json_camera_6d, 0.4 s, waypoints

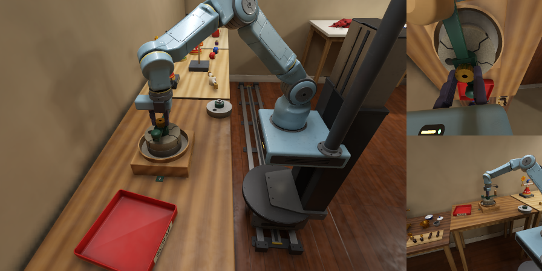R -123 -46 679, 1 77 63, 100 1 -3, 30. Base. Camera 557, -2 -77 -64
{"arm": {"position": [-0.123, -0.046, 0.679], "rotation": [0.030, -0.633, 0.774, 0.999, 0.010, -0.031], "gripper": 0.030}, "base": [0.000, 0.000, 0.000]}

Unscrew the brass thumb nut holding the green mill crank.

{"arm": {"position": [-0.127, -0.054, 0.689], "rotation": [-0.708, -0.447, 0.547, 0.707, -0.458, 0.540], "gripper": 0.000}, "base": [0.000, 0.000, 0.000]}
